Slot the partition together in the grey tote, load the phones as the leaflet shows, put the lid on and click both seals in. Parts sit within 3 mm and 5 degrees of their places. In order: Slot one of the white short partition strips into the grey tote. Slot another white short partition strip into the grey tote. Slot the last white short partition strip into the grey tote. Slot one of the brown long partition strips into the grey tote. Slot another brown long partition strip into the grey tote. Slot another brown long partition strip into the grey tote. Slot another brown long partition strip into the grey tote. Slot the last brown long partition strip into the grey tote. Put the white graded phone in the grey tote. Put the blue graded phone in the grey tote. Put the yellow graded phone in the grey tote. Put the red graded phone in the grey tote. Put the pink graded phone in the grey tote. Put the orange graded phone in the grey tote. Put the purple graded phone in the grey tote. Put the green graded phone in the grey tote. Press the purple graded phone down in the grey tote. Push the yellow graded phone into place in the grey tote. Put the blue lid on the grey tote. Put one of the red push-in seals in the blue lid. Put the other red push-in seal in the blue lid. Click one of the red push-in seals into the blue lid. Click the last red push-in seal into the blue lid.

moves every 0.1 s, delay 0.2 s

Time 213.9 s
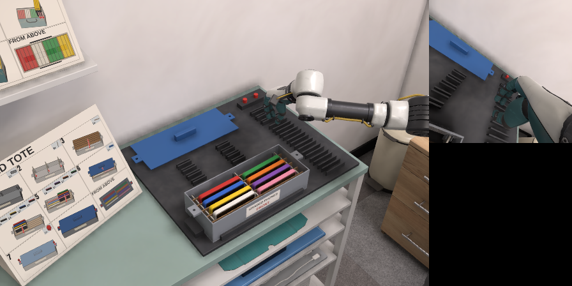C542 R543744554497600506448494585017t515530624i524563626m507563625r490541566l479539559e633704501

R508497521
hold
R501497501
R500497499500501500500
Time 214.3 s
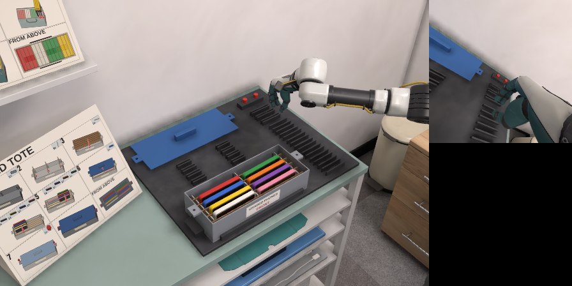C542 R547744567497600506450494586017t515530624i524563626m507563625r490541566l479539559e635698507

R501498499
hold
R501499496
R497499486500499500500
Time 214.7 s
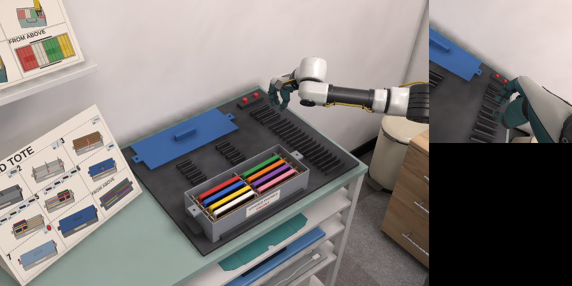C542 R546744567497600506450494587017t515530624i524563626m507563625r490541566l479539559e634698508

R492500473
R486500458499498500500
R483501448499498499500
R482501443499498499500
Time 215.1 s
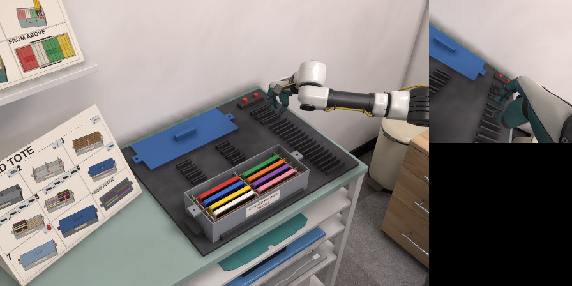C542 R545744561497600505450494586017t515530624i524563626m507563625r490541566l479539559e634700506

R482502442499498499500
R482501443498498499500
R482502443498498499500
R481502443498498499500
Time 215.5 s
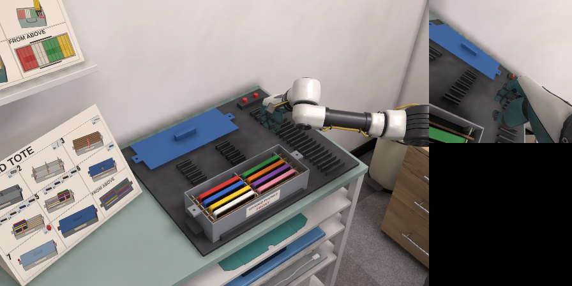C542 R537745537498600504447496585017t515530624i524563626m507563625r490541566l479539559e629709493

R482502443499498499500
R481501443499498499500
R482502442499498499500
R482502443499498499500
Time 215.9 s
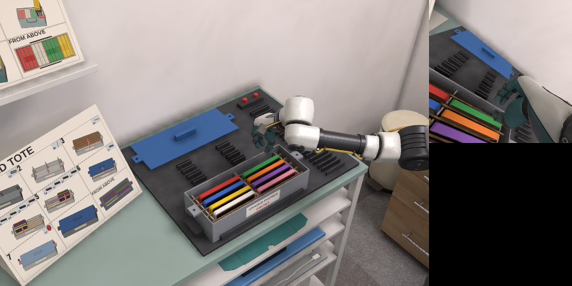C542 R530746518499600502445498584017t515530624i524563626m507563625r490541566l479539559e623713481

R484503447498498500500
R488507460
R493512475499499500500
R498509489
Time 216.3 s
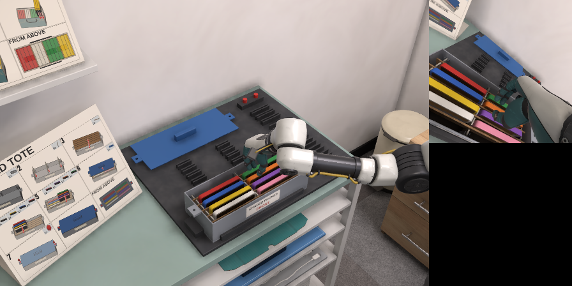C542 R523748497500600500443500582017t515530624i524563626m507563625r490541566l479539559e617715465

hold
R501499499
hold
hold
